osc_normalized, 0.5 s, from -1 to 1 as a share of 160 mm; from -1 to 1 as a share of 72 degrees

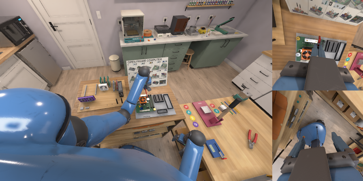R 300 -240 876, 0 0 -100, -26 -97 0, 94. L 602 125 1019, 25 -4 -97, 44 -89 15, 5. Base. Head 20 52. Camera 101 26 1624, 58 21 -79, 34 -94 0

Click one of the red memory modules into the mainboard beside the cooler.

[0.000, 0.000, 0.000, 0.000, 0.000, 0.000, -1.00, -0.065, -0.327, -0.292, 0.003, 0.086, -0.006, 1.00, 0.000, 0.000, 0.000, 0.000, 0.000]
